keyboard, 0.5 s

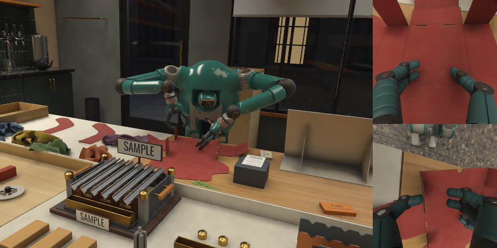R -19 463 1595, 29 96 -3, 95 -29 -11, 41, tips 0 -30 130, 12 28 130, -12 28 130. L 92 507 1470, -66 75 3, 15 9 98, 60, tips 0 39 145, 12 -37 146, -12 -39 146. Base. Camera 530, 1 26 96, 100 -4 0

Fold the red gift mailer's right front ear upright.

R> d48 f17 w11 q24 l2 x2 thumb 0 1 -1 L> z3
